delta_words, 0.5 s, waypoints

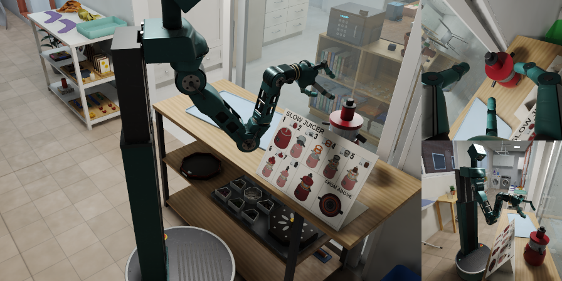R 434 686 1353, 79 59 18, -43 73 -52, 91, tips 0 -54 153, 47 27 153, -47 27 153. Base. Camera 1060, 0 56 83, 100 0 0

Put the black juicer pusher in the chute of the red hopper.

R left 2 near 1 tipright 1 open 1t500500500i500500500m500500500
